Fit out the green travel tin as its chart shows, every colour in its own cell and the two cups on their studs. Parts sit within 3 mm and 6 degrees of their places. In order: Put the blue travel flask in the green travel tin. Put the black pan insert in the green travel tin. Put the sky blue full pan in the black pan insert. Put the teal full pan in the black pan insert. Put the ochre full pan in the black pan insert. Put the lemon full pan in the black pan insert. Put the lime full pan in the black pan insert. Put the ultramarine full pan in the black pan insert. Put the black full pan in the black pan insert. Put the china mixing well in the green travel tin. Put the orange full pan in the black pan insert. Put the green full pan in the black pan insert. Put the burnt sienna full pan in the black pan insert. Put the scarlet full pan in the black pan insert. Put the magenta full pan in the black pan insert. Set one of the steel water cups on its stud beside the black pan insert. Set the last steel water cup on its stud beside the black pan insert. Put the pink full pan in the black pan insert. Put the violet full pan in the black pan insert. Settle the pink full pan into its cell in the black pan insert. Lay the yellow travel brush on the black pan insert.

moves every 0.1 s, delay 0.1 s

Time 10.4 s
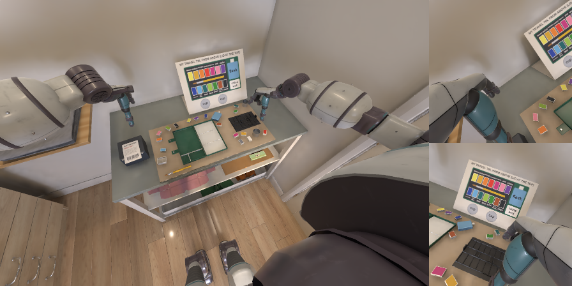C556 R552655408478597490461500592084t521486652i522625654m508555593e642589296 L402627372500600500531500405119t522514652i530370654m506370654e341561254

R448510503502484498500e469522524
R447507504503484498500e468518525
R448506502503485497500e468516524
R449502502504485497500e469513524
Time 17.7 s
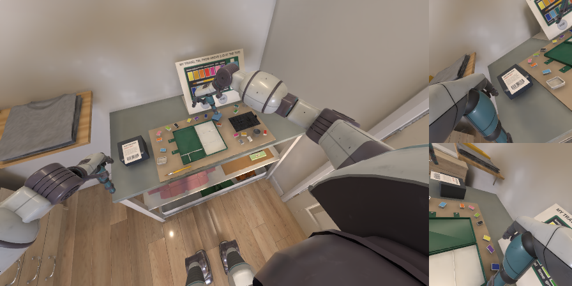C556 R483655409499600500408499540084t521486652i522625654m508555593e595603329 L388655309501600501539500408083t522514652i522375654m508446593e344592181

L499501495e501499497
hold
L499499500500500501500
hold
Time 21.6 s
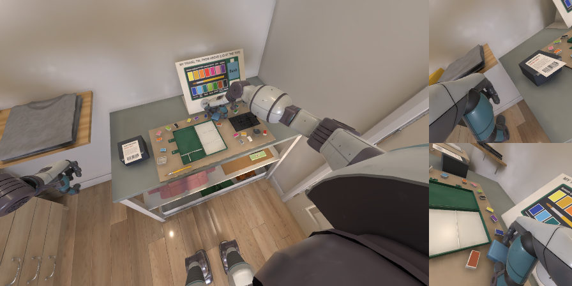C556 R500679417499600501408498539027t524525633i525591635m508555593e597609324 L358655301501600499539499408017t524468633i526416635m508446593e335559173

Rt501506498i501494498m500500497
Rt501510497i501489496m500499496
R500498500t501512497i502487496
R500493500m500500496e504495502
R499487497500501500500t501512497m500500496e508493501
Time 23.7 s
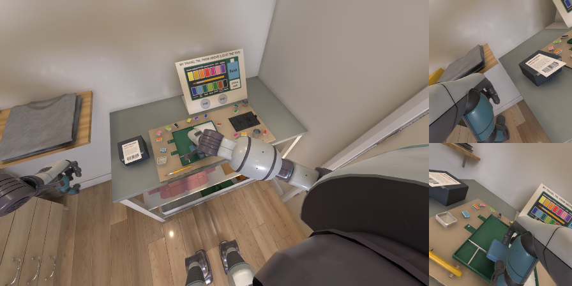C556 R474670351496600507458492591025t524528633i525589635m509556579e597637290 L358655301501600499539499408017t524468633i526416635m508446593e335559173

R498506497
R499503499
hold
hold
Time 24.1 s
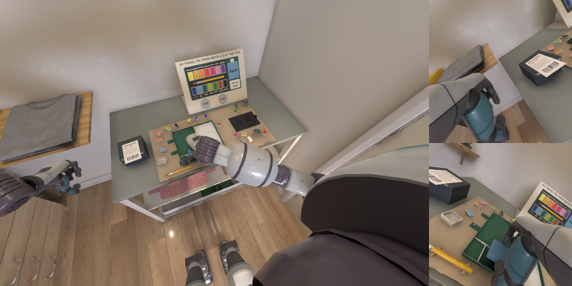C557 R473673348497600507461492592025t524528633i525589635m509556579e594639287 L358655301501600499539499408017t524468633i526416635m508446593e335559173

hold
R500498500
R500496499
R499496496499501500500
R498499494498502500500
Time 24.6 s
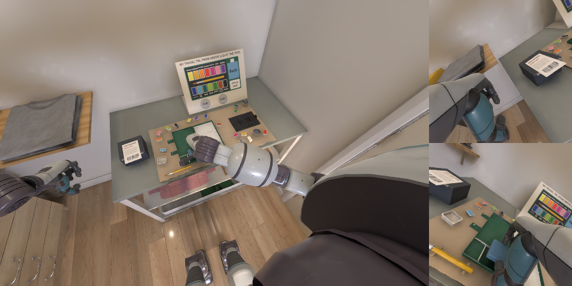C556 R473672348497600507461492592025t524528633i525589635m509556579e594639287 L358655301501600499539499408017t524468633i526416635m508446593e335559173

R498504495498502500500
R500506497
R501505499
R500502500
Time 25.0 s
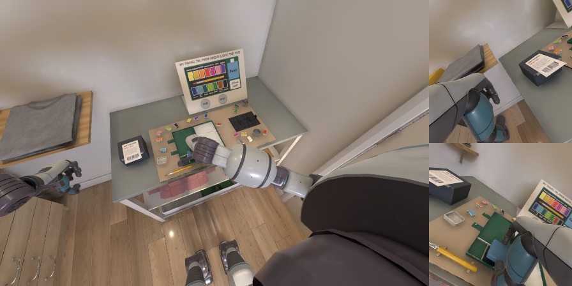C556 R472673346497600505463494593025t524528633i525589635m509556579e593640286 L358655301501600499539499408017t524468633i526416635m508446593e335559173

hold
hold
R500500500
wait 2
R500504500500499501500
R500507500
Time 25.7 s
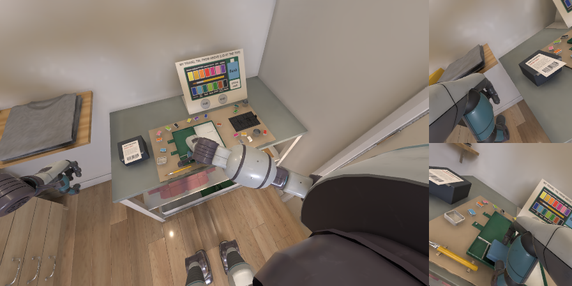C556 R472674346498600505463494593025t524528633i525589635m509556579e593640286 L358655301501600499539499408017t524468633i526416635m508446593e335559173

R501507500e504498500
R500505500
R500503499
R501502497
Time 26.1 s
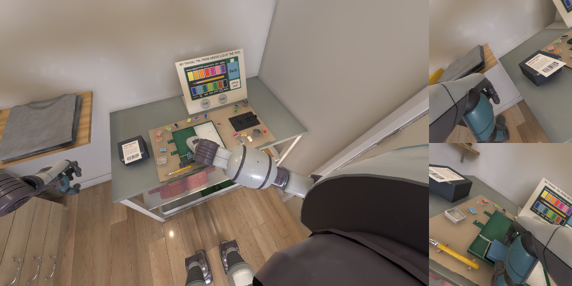C556 R472676346497600505462494592025t524528633i525589635m509556579e594640286 L358655301501600499539499408017t524468633i526416635m508446593e335559173

R501501499498500500500
R500503500496500499500
R499504501496500499500
R499504501497500499500
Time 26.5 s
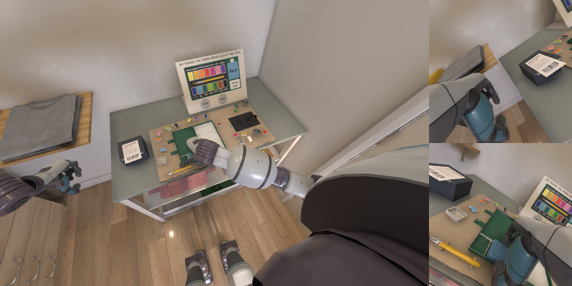C556 R473677345497600502462497592025t524528633i525589635m509556579e594640286 L358655301501600499539499408017t524468633i526416635m508446593e335559174

R500503501
hold
hold
R501500500
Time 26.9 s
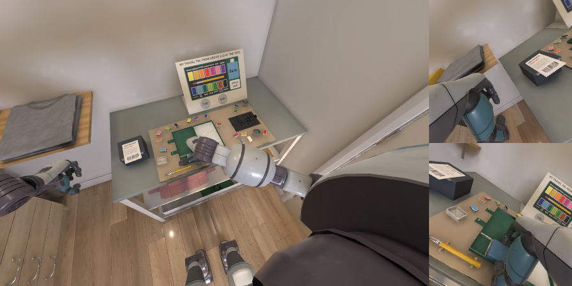C556 R472678345498600500462500593025t524527633i525589635m509556579e593640287 L358655301501600499539499408017t524468633i526416635m508446593e335559174

R501496500
R500490501502500500500
R500485501503500501500
R499490501503500501500
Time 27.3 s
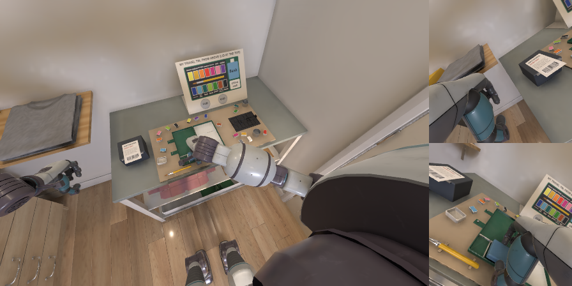C557 R473675345498600501462498592025t524527633i525589635m509556579e593640287 L358655301501600499539499408017t524468633i526416635m508446593e335559173

R499497500503500501500
R500501500502500501500
hold
hold
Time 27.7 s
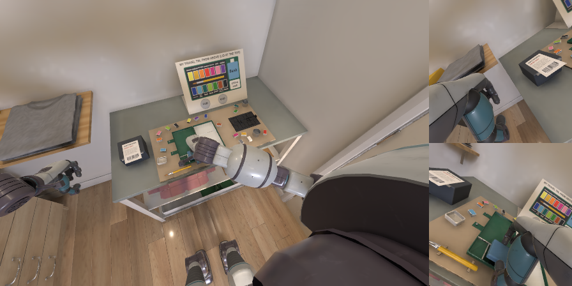C556 R472674346496600504462494592025t524527633i525589635m509556579e594640286 L358655301501600499539499408017t524468633i526416635m508446593e335559173

hold
R500504500502500499500
R500506500503500498500t502513496
R499507500
R499505500
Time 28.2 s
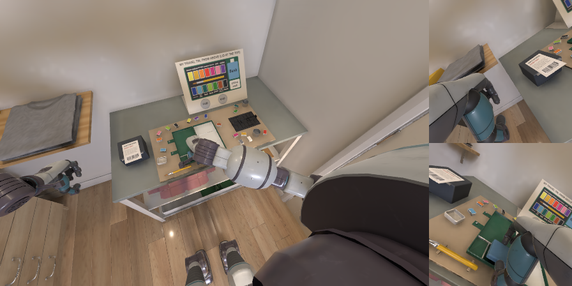C556 R473675346498600507462493592025t524527633i525589635m509556579e594640286 L358655301501600499539499408017t524468633i526416635m508446593e335559173

R501503498
R502501497
R501501498499500500500
R500503500497500499500
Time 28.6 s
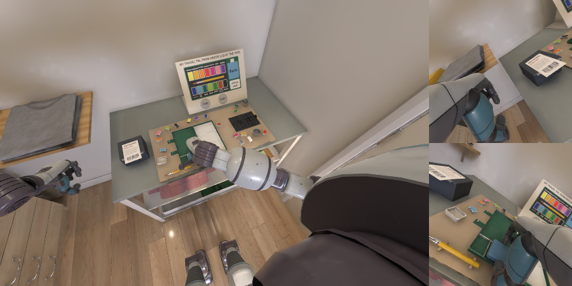C557 R473677345498600507462493592025t524527633i525589635m509556579e594640285 L358655301501600499539499408017t524468633i526416635m508446593e335559173

R499504501496500498500
R499504501
R500503501
R500502500499500500500
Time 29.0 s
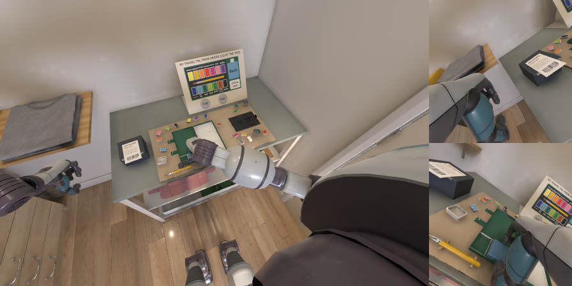C557 R473678345500600503462497592025t524527633i525589635m509556579e593640286 L358655301501600499539499408017t524468633i526416635m508446593e335559173

R500502500
hold
hold
R500501500t501506499i501494499
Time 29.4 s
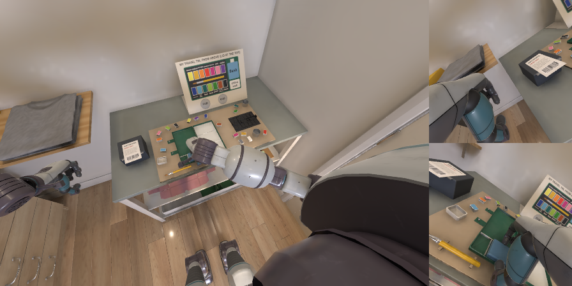C556 R473678345500600502462498592025t525527633i525589635m509556579e592640286 L358655301501600499539499408017t524468633i526416635m508446593e335559173

R500500500t500501500i500499500
Rt500499500i500501500e502498503
hold
Rt500498500
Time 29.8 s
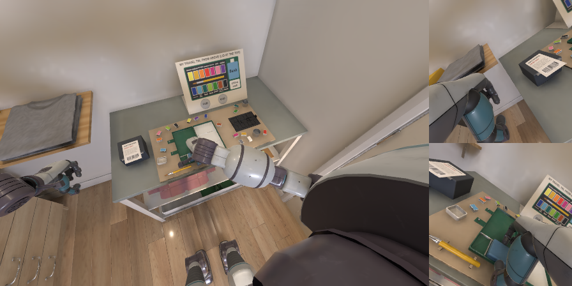C556 R473678345500600502462498592027t525527633i525591635m509556579e593640287 L358655301501600499539499408017t524468633i526416635m508446593e335559173

Rt500498500i500500499
Rt500498500i500501500
R500499500t500498500i500501500
R500495500
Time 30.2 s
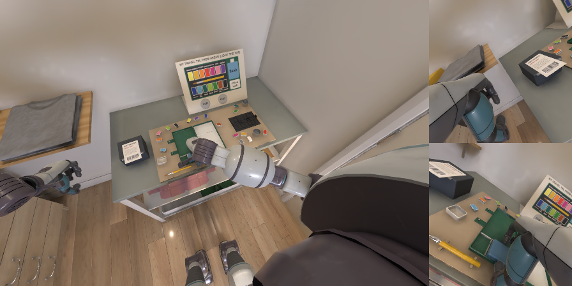C556 R473678345500600502462498592029t525525633i525592635m509556579e593640287 L358655301501600499539499408017t524468633i526416635m508446593e335559173

R502490502m500499503
R508485507m500498508
R516484515m500498509
R527487524m500499509
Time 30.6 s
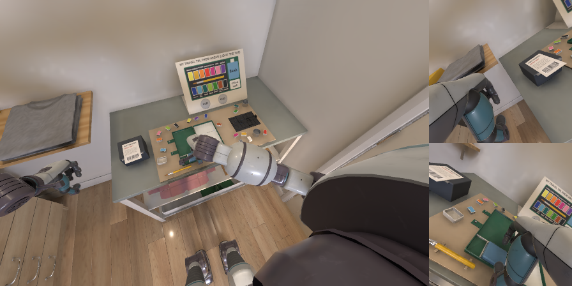C556 R475673347500600503462498592030t525524633i525592635m509554584e594639288 L358655301501600499539499408017t524468633i526416635m508446593e335559173

R536492532m500500507
R543497538e535474510
R546499541
R548500542499500500500
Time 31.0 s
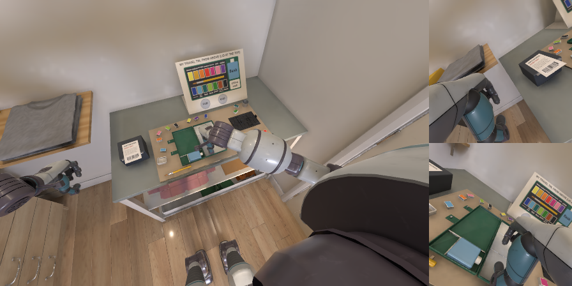C556 R487670359500600502462498592029t525524633i525592635m509554592e605631292 L358655301501600499539499408017t524468633i526416635m508446593e335559173

R547501541m500500501
R547500542
R547500542e527473507
R548500542500500500500
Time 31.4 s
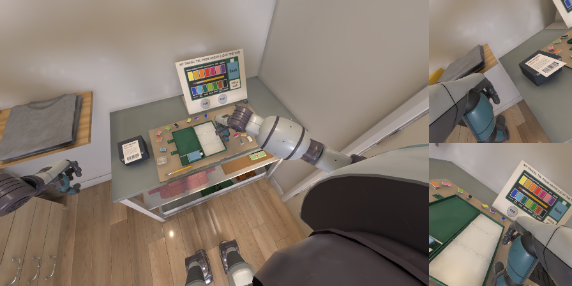C556 R510670379500600501462499592029t525524633i525592635m509554593e618620295 L358655301501600499539499408017t524468633i526416635m508446593e335559173

R547500542
R547500543
R546502541
R543504538500500500500
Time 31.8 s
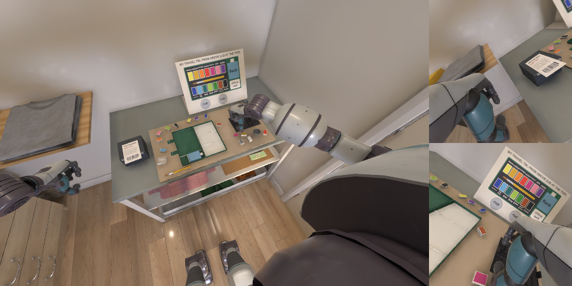C556 R527670394501600501461499592029t525524633i525592635m509554593e627610297 L358655301501600499539499408017t524468633i526416635m508446593e335558173

R537507533
R524511522
R513512511
R504508504
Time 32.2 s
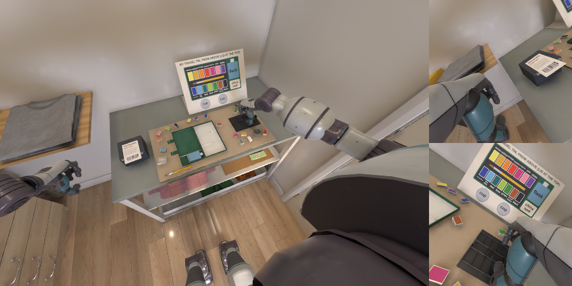C557 R543674408500600500461500592029t525524633i525592635m509554593e629605299 L358655300501600499539499408017t524468633i526416635m508446593e335559173

R501503501
hold
hold
R501504501t500504500i500497500
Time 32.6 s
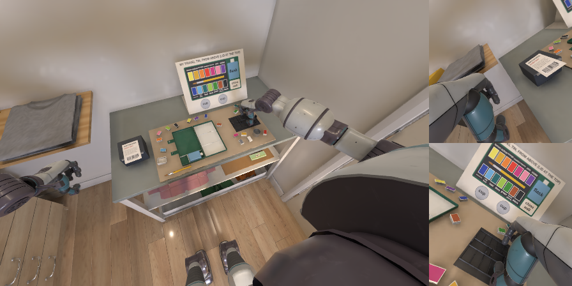C556 R543675409501600501461499592029t525524633i525592635m509554593e629606299 L358655301501600499539499408017t524468633i526416635m508446593e335559173

R501508501t499505500i500495500
R501511501
R500511500t500504500i501495500
R499509500t500503500i500496500
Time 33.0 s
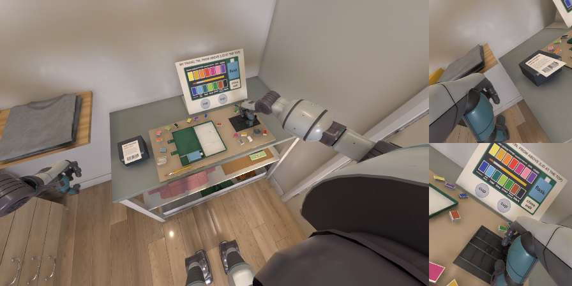C556 R544678409501600501461499592023t524528633i525588635m509554593e628607299 L358655301501600499539499408017t524468633i526416635m508446593e335559173

R500507500
Rt500503500
Rt500498500
Rt500501500i500497500m500500499
Rt500505498i501493498m500500496
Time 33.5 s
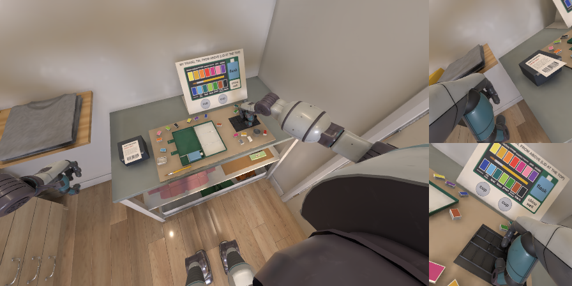C556 R544680409500600501461499592017t524531633i526584634m509554593e627608299 L358655301501600499539499408017t524468633i526416635m508446593e335559173

Rt501507498i501492498
Rt501509498i501492498m500500496
R500500500t501508498i501493498m500500496
R500495500t501508498m500500496
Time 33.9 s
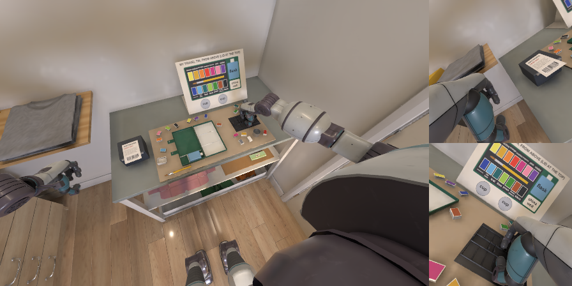C556 R544681409500600501461499592010t525535632i527577633m509554589e627608298 L358655301501600499539499408017t524468633i526416635m508446593e335559173

R498489500500499500500t500508498i501493498m500500496
R492481497500495500500t500509497i501491498m500500496e505488506
R482476492500491500500m500500496
R468478486499483499500t501510496i502490496m500500496
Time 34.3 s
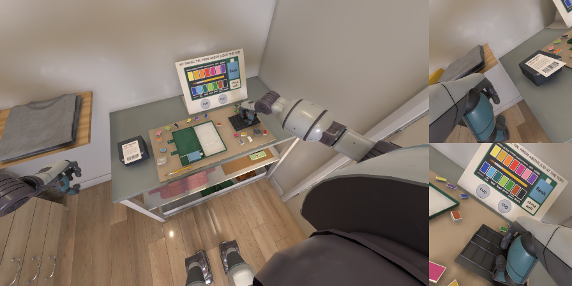C557 R542676408501600501459499591009t524537633i526577634m509554584e629605299 L358655301501600499539499408017t524468633i526416635m508446593e335559173

R455487479499477499500t501511495i502489495
R446492477499472499500m500501498
R443497475498470499500
R442499475498470500500
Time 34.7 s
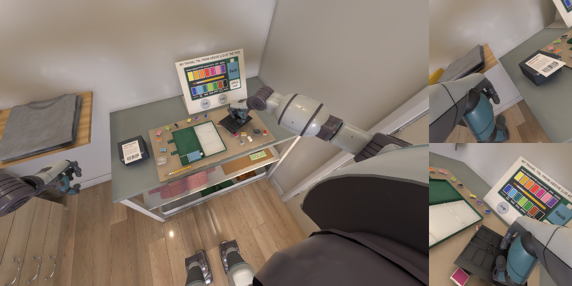C556 R526670401502600501434501575009t524537633i527576635m509554580e626604305 L358655301501600499539499408017t524468633i526416635m508446593e335559173

R442500475498470500500
R441499474498470500500
R441498474498470500500
R441499475498470499500
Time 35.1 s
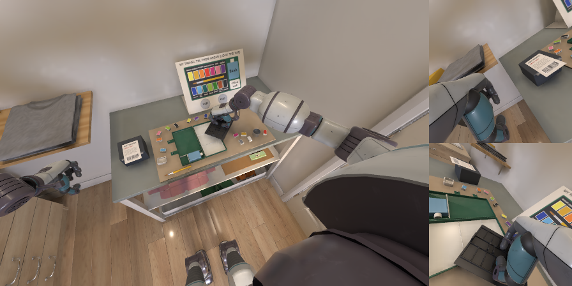C556 R502670390504600501409503540009t524537634i527576635m509555579e614607314 L358655301501600499539499408017t524468633i526416635m508446593e335559173

R441500475497469499500
R441500475497469499500
R442500474497470500500
R447502476497473500500
